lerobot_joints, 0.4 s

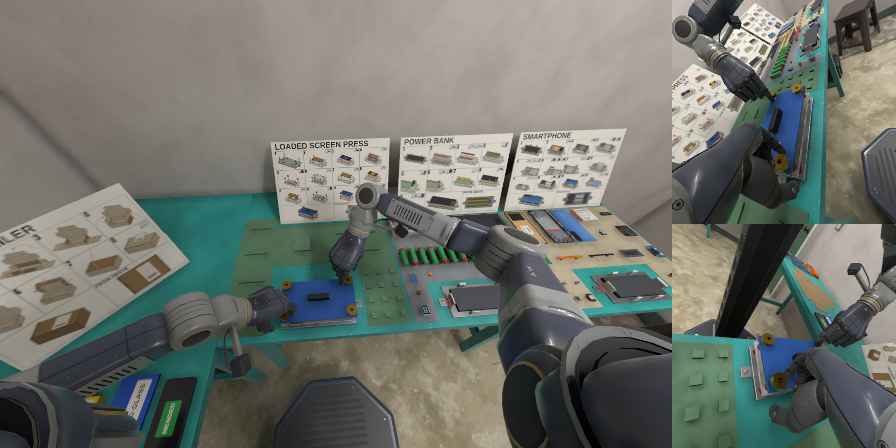R joints 27 66 -87 70 103 -90 -99, 423 -70 79, -1 0 -100, -77 64 1, 25, tips 15 22 124, 14 81 126, 7 44 74, -10 40 66, -21 39 59. L joints 80 65 -124 129 45 -45 7, 306 119 79, 0 0 -100, -58 82 0, 25, tips 15 -21 125, 14 -80 126, 6 -43 74, -10 -40 66, -21 -39 60. Torso joints 610. Base. Camera 111 -5 666, 65 -6 -76, -8 -100 0
{"right_j1.pos": 27.0, "right_j2.pos": 66.0, "right_j3.pos": -86.8, "right_j4.pos": 70.2, "right_j5.pos": 103.4, "right_j6.pos": -90.0, "right_j7.pos": -98.6, "right_grip.pos": 27, "right_thumb_x.pos": 14.7, "right_thumb_y.pos": 21.6, "right_thumb_z.pos": 124.4, "right_index_x.pos": 14.0, "right_index_y.pos": 80.6, "right_index_z.pos": 125.9, "right_middle_x.pos": 6.6, "right_middle_y.pos": 43.6, "right_middle_z.pos": 74.2, "right_ring_x.pos": -10.1, "right_ring_y.pos": 40.0, "right_ring_z.pos": 65.8, "right_little_x.pos": -21.1, "right_little_y.pos": 39.4, "right_little_z.pos": 59.2, "left_j1.pos": 79.9, "left_j2.pos": 65.4, "left_j3.pos": -124.2, "left_j4.pos": 129.2, "left_j5.pos": 45.0, "left_j6.pos": -45.3, "left_j7.pos": 6.9, "left_grip.pos": 26, "left_thumb_x.pos": 15.2, "left_thumb_y.pos": -21.5, "left_thumb_z.pos": 124.7, "left_index_x.pos": 14.2, "left_index_y.pos": -80.1, "left_index_z.pos": 125.9, "left_middle_x.pos": 5.8, "left_middle_y.pos": -43.5, "left_middle_z.pos": 74.0, "left_ring_x.pos": -9.8, "left_ring_y.pos": -40.1, "left_ring_z.pos": 66.1, "left_little_x.pos": -21.1, "left_little_y.pos": -39.0, "left_little_z.pos": 59.7, "t1.pos": 610.1, "forward.pos": 0.0, "left.pos": 0.0, "turn_left.pos": 0.0}

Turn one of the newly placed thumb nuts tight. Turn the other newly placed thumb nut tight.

{"right_j1.pos": 26.4, "right_j2.pos": 67.4, "right_j3.pos": -86.7, "right_j4.pos": 65.3, "right_j5.pos": 104.5, "right_j6.pos": -91.1, "right_j7.pos": -102.6, "right_grip.pos": 22, "right_thumb_x.pos": 14.7, "right_thumb_y.pos": 21.4, "right_thumb_z.pos": 124.5, "right_index_x.pos": 14.9, "right_index_y.pos": 71.6, "right_index_z.pos": 125.3, "right_middle_x.pos": 6.5, "right_middle_y.pos": 43.6, "right_middle_z.pos": 74.3, "right_ring_x.pos": -10.2, "right_ring_y.pos": 39.9, "right_ring_z.pos": 65.8, "right_little_x.pos": -20.9, "right_little_y.pos": 39.5, "right_little_z.pos": 58.9, "left_j1.pos": 85.3, "left_j2.pos": 69.8, "left_j3.pos": -128.0, "left_j4.pos": 131.1, "left_j5.pos": 46.7, "left_j6.pos": -40.9, "left_j7.pos": 3.7, "left_grip.pos": 20, "left_thumb_x.pos": 15.3, "left_thumb_y.pos": -21.6, "left_thumb_z.pos": 124.7, "left_index_x.pos": 15.3, "left_index_y.pos": -67.4, "left_index_z.pos": 125.2, "left_middle_x.pos": 6.2, "left_middle_y.pos": -43.7, "left_middle_z.pos": 73.3, "left_ring_x.pos": -9.9, "left_ring_y.pos": -40.0, "left_ring_z.pos": 65.8, "left_little_x.pos": -20.7, "left_little_y.pos": -39.1, "left_little_z.pos": 59.8, "t1.pos": 610.4, "forward.pos": 0.1, "left.pos": 0.1, "turn_left.pos": 0.0}
